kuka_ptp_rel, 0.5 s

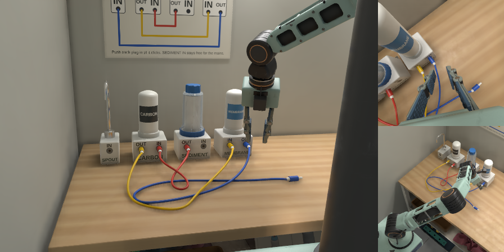R joints 49 52 62 98 -78 51 68, 647 -109 102, 39 -17 -90, -39 -92 0, 35. Torso joints 332. Camera -205 260 382, 94 -18 -27, -18 -98 2

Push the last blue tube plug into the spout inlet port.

PTP_REL {A1 -9.13, A2 -7.49, A3 -8.14, A4 8.36, A5 -0.25, A6 11.09, A7 47.34}
